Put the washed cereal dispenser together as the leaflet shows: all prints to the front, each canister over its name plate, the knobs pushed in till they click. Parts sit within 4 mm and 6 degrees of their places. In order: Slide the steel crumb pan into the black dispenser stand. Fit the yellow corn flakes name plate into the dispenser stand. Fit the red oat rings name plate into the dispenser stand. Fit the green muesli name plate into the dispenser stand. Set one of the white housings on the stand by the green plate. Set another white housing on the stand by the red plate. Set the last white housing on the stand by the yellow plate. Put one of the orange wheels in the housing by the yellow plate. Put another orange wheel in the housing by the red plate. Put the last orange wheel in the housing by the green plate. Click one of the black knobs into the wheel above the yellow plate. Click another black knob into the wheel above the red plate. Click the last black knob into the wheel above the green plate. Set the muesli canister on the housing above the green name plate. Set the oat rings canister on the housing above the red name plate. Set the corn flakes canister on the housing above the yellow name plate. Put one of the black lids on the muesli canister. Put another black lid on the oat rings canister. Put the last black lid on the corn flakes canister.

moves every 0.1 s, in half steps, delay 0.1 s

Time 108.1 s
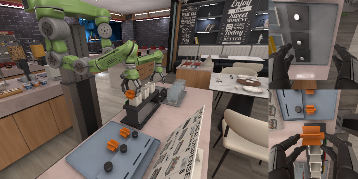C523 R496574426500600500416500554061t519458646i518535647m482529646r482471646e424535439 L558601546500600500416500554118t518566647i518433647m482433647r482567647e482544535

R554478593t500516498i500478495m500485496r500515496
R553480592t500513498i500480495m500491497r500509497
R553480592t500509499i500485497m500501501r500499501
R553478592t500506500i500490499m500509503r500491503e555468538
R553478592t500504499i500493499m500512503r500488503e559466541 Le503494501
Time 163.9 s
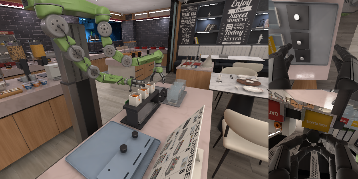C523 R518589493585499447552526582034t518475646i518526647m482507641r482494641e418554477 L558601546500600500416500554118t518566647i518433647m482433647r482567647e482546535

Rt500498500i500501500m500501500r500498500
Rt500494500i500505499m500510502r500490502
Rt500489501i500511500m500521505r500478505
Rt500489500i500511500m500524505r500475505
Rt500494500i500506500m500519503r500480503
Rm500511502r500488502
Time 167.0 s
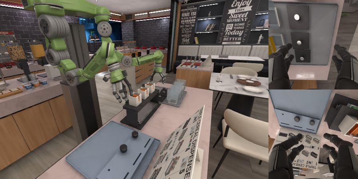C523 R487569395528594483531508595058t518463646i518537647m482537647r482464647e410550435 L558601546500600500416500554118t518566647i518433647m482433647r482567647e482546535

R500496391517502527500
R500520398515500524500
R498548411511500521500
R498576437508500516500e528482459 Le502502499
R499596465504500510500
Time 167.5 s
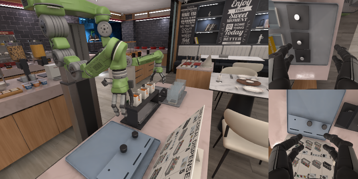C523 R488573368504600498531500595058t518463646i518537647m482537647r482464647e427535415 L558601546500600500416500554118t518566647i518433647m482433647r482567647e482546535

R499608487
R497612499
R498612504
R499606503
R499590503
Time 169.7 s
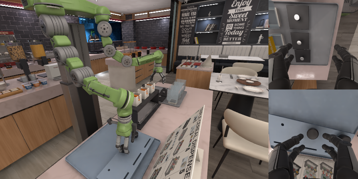C523 R488619363500600500531500595048t519468647i518532647m482532647r482469647e429544412 L558601546500600500416500554118t518566647i518433647m482433647r482567647e482546535

R496522500500502500500t500509497i500486496m500486496r500514496
Rt500521492i500470488m500471488r500529488
Rt500531486i500458478m500458478r500542478
Rt500531486i500458477m500467481r500533481
Rt500529488i500461481m500481491r500518491
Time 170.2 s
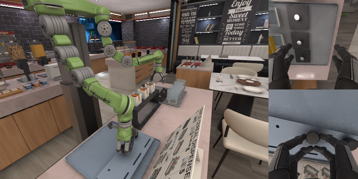C523 R487624363500600500532500595031t519476645i518523646m482505639r482495639e429544412 L558601546500600500416500554118t518566647i518433647m482433647r482567647e482546535

Rt500524491i500466485m500487495r500513495
Rt500520493i500471488m500491497r500509497
Rt500517495i500475491m500495498r500505498
R497492499t500518494i500473490m500493497r500507497
R497454499t500529488i500460480m500480488r500520488
R497412499t500533484i500455474m500475483r500525483
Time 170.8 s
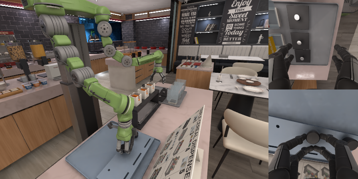C523 R487624363500600500532500595032t519476646i518524646m482506641r482494641e429544412 L558601546500600500416500554118t518566647i518433647m482433647r482567647e482546535

R498392501t500535483i500453473m500473482r500527482
R498392504
R496392509499500498500m500474483
R494396520498500497500
R487408544495500489500
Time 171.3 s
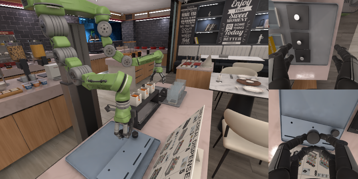C523 R487595364502600498532501595031t519477646i518524646m482505640r482495640e426541415 L558601546500600500416500554118t518566647i518433647m482433647r482567647e482546535

R482424566491498482500
R475450587486498478500
R472476601485500476500
R470496606483500473500
R471506608482500471500
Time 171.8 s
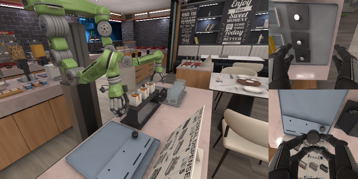C523 R482580385521597486532507594031t519477646i518524646m482505640r482495640e407552435 L558601546500600500416500554118t518566647i518433647m482433647r482567647e482546535

R473510607484500470500
R475512606484500470500
R476512608482500469500
R479512608482500469500
R480512607482498469500
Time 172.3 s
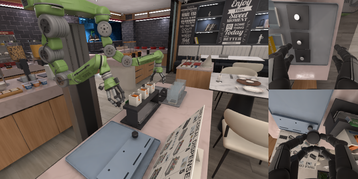C523 R477583413546584469536514592031t519477646i518524646m482505640r482495640e375558448 L558601546500600500416500554118t518566647i518433647m482433647r482567647e482546535

R484512602480498468500
R489512599480498468500
R494512599481498467500
R499512595481498467500
R502512593481498467500
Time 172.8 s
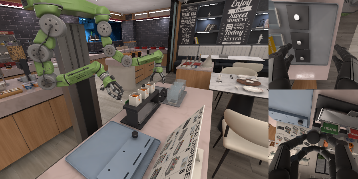C523 R475585439567560456540520589031t519477646i518524646m482505640r482495640e366557432 L558601546500600500416500554118t518566647i518433647m482433647r482567647e483546535

R506512591482498469500
R509512589481498470500
R511512585481500470500
R513510584481500470500
R520510580481498470500
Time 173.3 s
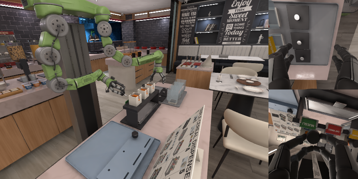C523 R477588461579533448546524586031t519477646i518524646m482505640r482495640e380561433 L558601546500600500416500554118t518566647i518433647m482433647r482567647e482546535

R530512571481498470500
R554510544483498473500
R575506517487498480500
R574504489493500488500
R557502474
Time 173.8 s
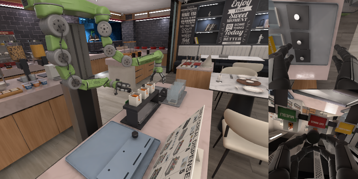C523 R492589476584501446552525581031t519477646i518524646m482505640r482495640e395563453 L558601546500600500416500554118t518566647i518433647m482433647r482567647e482546535

R528500477
hold
R498498497
hold
hold
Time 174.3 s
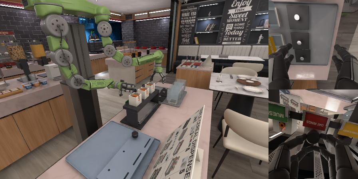C523 R498590473584500446552525581031t519477646i518524646m482505640r482495640e396563453 L558601546500600500416500554118t518566647i518433647m482433647r482567647e482546535

R500496496501498497500
R499492491
R502494489499500498500
R508496490
R511498491
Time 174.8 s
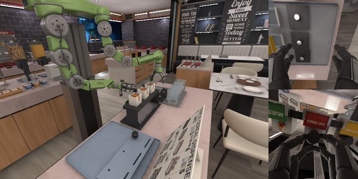C523 R499589471584499446552524582031t519477646i518524646m482505640r482495640e396563452 L558601546500600500416500554118t518566647i518433647m482433647r482567647e482546535

R510498494
hold
R499498498
hold
hold
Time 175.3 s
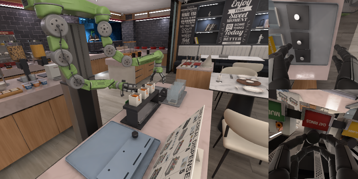C523 R501589470584499446552524582031t519477646i518524646m482505640r482495640e396563452 L558601546500600500416500554118t518566647i518433647m482433647r482567647e482546535

hold
hold
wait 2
R507498493
R515500486
R516500485
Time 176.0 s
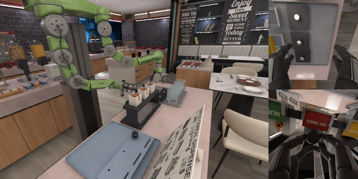C523 R502588469584499446552524582031t519477646i518524646m482505640r482495640e397563453 L558601546500600500416500554118t518566647i518433647m482433647r482567647e482546535

R514500489
R512500490
R516502488
R516504488
R511506491
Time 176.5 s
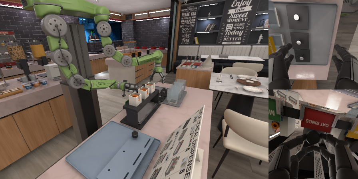C523 R505588467584499446552524582030t518477646i518524646m482505640r482495640e398563453 L558601546500600500416500554118t518566647i518433647m482433647r482567647e482546535

R501506497
R490504504
R490500504
hold
hold
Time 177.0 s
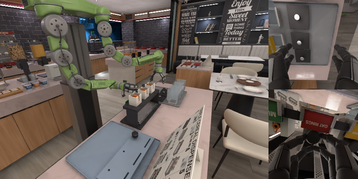C523 R504589468584499446552524582031t518477646i518524646m482505640r482495640e397563453 L559601546500600500416500554118t518566647i518433647m482433647r482567647e483546535

hold
hold
hold
Rt500531486i500456477m500476485r500524485
Rt500515495i500478493m500488494r500512494
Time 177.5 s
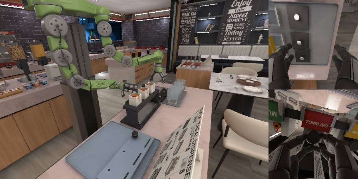C523 R503589468584499446552524582031t519477646i518524646m482505640r482495640e397563453 L558601546500600500416500554118t518566647i518433647m482433647r482567647e482546535

Rt500499500i500500501m500499500r500501500
R496498500i500501500m500501500r500499500
Rt500498500m500501500r500499500
Ri500501499m500501499r500499499
Rt500497500i500503500m500503500r500497500
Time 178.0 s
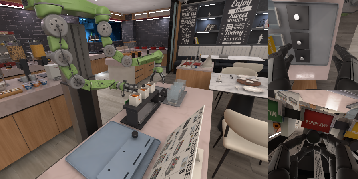C523 R503589468584499446552524582036t519475646i518527647m482507641r482493641e397563453 L558601546500600500416500554118t518566647i518433647m482433647r482567647e482546535

Rt500490500i500510500m500519503r500481503
Rt500487500i500513500m500525505r500475505
Rt500491500i500509500m500523504r500477504
Rt500497500i500503500m500514502r500485502
Rm500507501
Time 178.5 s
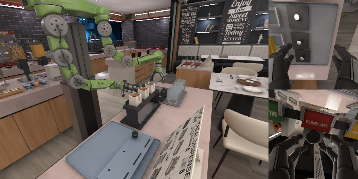C523 R503589468584499446552524582059t519463646i518538646m482529646r482471646e397563453 L558601546500600500416500554118t518566647i518433647m482433647r482567647e482546535

Ri500499500m500504501
R485500507
R470500516
R452494514506502506500r500499501
R440484502511502514500
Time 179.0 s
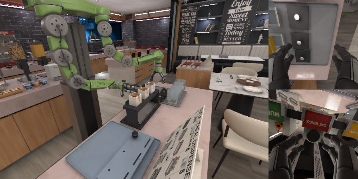C523 R499589471584500446552524582059t519463646i518537647m482536647r482464646e395563451 L559601546500600500416500554118t518566647i518433647m482433647r482567647e482546535

R447480477515500524500
R467476452518500529500
R482474438520502532500
R487474438520502532500
R488474436520500532500
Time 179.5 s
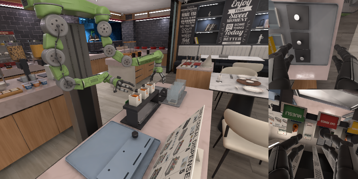C523 R490584461580529448547523585059t519463646i518537647m482536647r482463647e383562439 L558601546500600500416500554118t518566647i518433647m482433647r482567647e483546535

R488474436520500532500
R492474434520500532500
R495476432520502532500
R499474427520502532500
R503474427520500532500
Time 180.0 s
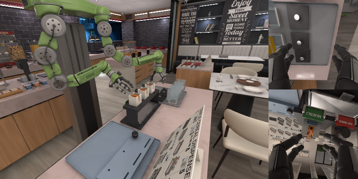C523 R488579445569558456540520589059t519463646i518537647m482536647r482463647e377559440 L558601546500600500416500554118t518566647i518433647m482433647r482567647e482546535

R507476425520500532500
R510476423519500533500
R515474419519500533500
R519476417520502532500
R522476415521502534500
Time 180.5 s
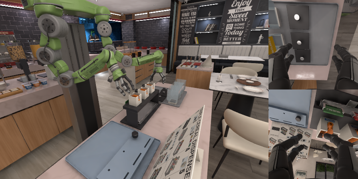C523 R491573423545585472534513593059t519463646i518537647m482536647r482463647e397555445 L558601546500600500416500554118t518566647i518433647m482433647r482567647e482546535

R525476413520500535500
R528476409519500533500
R529480408520500532500
R529500411520500532500
R526526415519500530500
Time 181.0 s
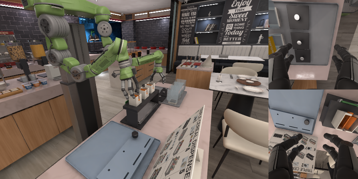C523 R498568399517598490532504595059t519463646i518537647m482536647r482463647e426539430 L558601546500600500416500554118t518566647i518433647m482433647r482567647e482546535

R519560433515500524500
R511588458508500516500
R503608479503500508500
R498612494
R495616503
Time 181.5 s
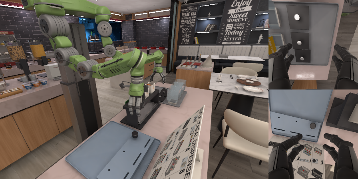C523 R503589386499600501532500595059t519463646i518537647m482536647r482463647e435539421 L559601546500600500416500554118t518566647i518433647m482433647r482567647e482546535

R495614503
R496602505
R498584504
R498554504
hold
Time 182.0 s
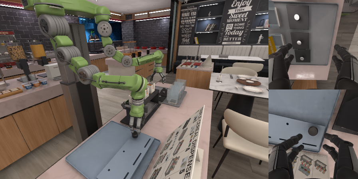C523 R502612386499600500532500595059t519463646i518537647m482536647r482463647e434544422 L558601546500600500416500554118t518566647i518433647m482433647r482567647e482546535

R495506503
hold
hold
hold
hold
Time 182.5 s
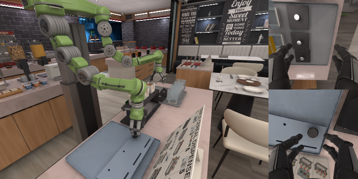C523 R502615386500600500532500595059t519463646i518537647m482536647r482463647e434545422 L558601546500600500416500554118t518566647i518433647m482433647r482567647e482546535

R498502501
hold
hold
R497514499t500501500i500499500m500499500r500501500
R497530499t500507500i500493500m500493500r500507500
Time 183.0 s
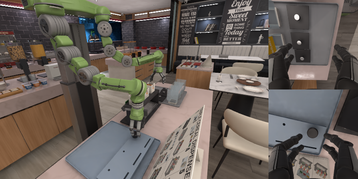C523 R502617387500600500532500595058t519463646i518537647m482536647r482463647e434545422 L558601546500600500416500554118t518566647i518433647m482433647r482567647e482546535

R496538498t500512500i500488500m500488500r500512500
R498536497t500512500i500488500m500488500r500512500
R496522498t500503500i500495500m500495499r500505499
Rt500514496i500480494m500480493r500521493
Rt500525490i500465485m500465484r500535484
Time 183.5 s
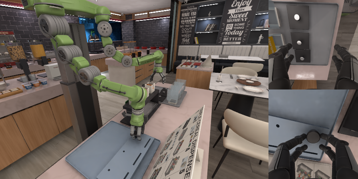C523 R502624386500600500532500595037t519474646i518526647m482525646r482475646e435545421 L559601546500600500416500554118t518566647i518433647m482433647r482567647e482546535

R496498500500498500500t500531486i500458478m500461479r500539479
Rt500527488i500463481m500478488r500521488
Rt500524491i500467486m500487495r500513495
Rt500519494i500473490m500493499r500507499
Rt500516495i500477492m500497500r500503500
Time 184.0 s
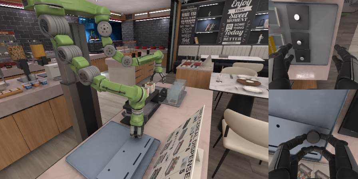C523 R502624386500600500531500595031t519477646i518524646m482505640r482494640e435545421 L558601546500600500416500554118t518566647i518433647m482433647r482567647e482546535

R498498501t500513496i500481494m500500501r500500501
Rt500510497i500486496m500504501r500496501
Rt500507498i500489497m500507502r500494502
R497496499t500506499i500492499m500508503r500492503
Rt500505499i500493499m500508503r500492503
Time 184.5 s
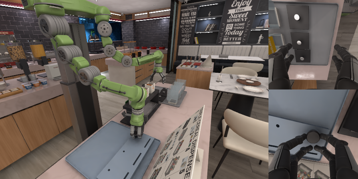C523 R502624386500600500531500595033t519476647i518525646m482512643r482488644e435545421 L558601546500600500416500554118t518566647i518433647m482433647r482567647e482546535

Ri500493499
Rt500504499i500493499
Ri500494498m500502500r500498500
R497474499t500512496i500482494m500491496r500509496
R497430499t500523491i500467485m500475488r500525488
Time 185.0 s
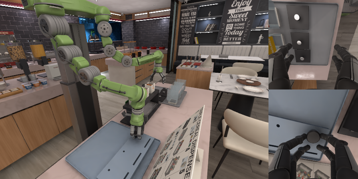C523 R502623386499600500531500595034t519476647i518525647m482517645r482483645e435545421 L558601546500600500416500554118t518566647i518433647m482433647r482567647e482546535

R497400499t500534483i500454474m500463477r500537477
R498390501i500453473m500471481r500529481
R496390505500500500500t500535483i500452473m500473483
R493390507498500497500t500534483i500452472
R482400521495500492500
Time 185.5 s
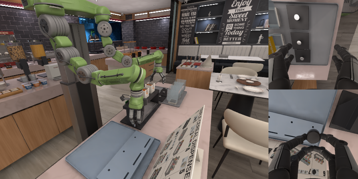C523 R502597387501600499531501595031t519478646i518524646m482505640r482495640e433543423 L558601546500600500416500554118t518566647i518433647m482433647r482567647e482546535

R470412543489500483500
R459438559485500476500
R452468566483500473500
R449492570482500471500e393542563 Le502502499
R452506570481500470500
